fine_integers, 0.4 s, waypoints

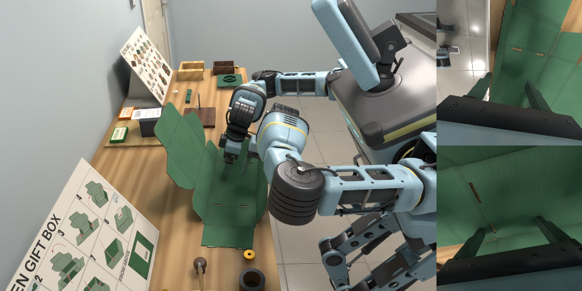R 515 -126 17, 27 -3 -96, 10 99 0, 109. L 424 5 75, 31 -4 -95, 94 -12 31, 71. Base. Camera 521 814 729, 1 -83 -56, -100 1 -4
51520,-12633,1675,1500,28619,-182,10916,42446,521,7533,21681,19107,2990,7068,0,0,0

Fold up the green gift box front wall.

51585,-12732,-320,1450,28790,-44,10964,48028,936,6654,22556,19839,1696,7000,2,7,1
